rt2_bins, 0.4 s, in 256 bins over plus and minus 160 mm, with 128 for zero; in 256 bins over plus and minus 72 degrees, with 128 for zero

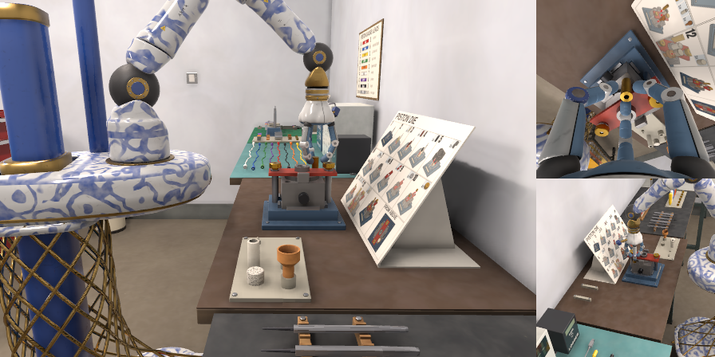R 502 -23 149, 0 0 -100, 9 -100 0, 26, tips 0 -21 147, 18 10 146, -19 11 147. Base. Camera 156 -967 337, 22 95 -24, 97 -23 -1

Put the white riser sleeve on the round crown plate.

0 123 121 154 128 128 127 200 128 126 128 130 129 128 127 129 128 128 128 128
